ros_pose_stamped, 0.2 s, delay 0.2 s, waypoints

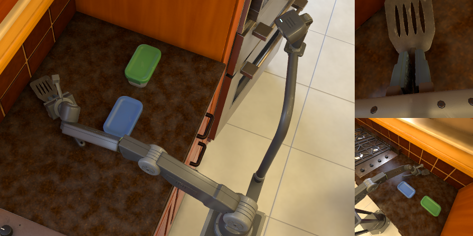R 750 -171 986, 65 -43 -63, -55 -83 0, 9. Camera 89 680 2590, 12 -51 -85, -93 -36 8
pose: {position: {x: 0.7500, y: -0.1708, z: 0.9862}, orientation: {x: 0.864, y: -0.260, z: 0.412, w: 0.127}}
gripper: {position: 0.0086}

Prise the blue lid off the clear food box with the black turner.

pose: {position: {x: 0.7259, y: -0.2229, z: 1.0626}, orientation: {x: 0.850, y: -0.239, z: 0.443, w: 0.154}}
gripper: {position: 0.0002}
